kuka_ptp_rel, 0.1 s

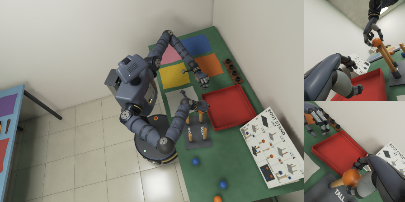R joints 107 28 -105 118 67 -56 64, 467 17 222, 0 0 -100, 80 60 0, 40, tips 15 18 124, 24 74 125, 7 72 125, -10 43 56, -22 42 51. L joints 16 86 -54 116 -143 -32 -147, 444 242 156, 44 -64 -63, -48 43 -77, 44, tips 15 -17 124, 23 -76 125, 6 -77 125, -10 -40 66, -22 -39 59. Torso joints 699. Base. Camera 599 -632 1489, -33 43 -84, 93 31 -21

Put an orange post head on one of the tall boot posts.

R: PTP_REL {A1 -0.37, A2 0.04, A3 -0.21, A4 0.08, A5 -0.59, A6 0.12, A7 0.22}
R: GRIP(25.1)
L: GRIP(44.3)
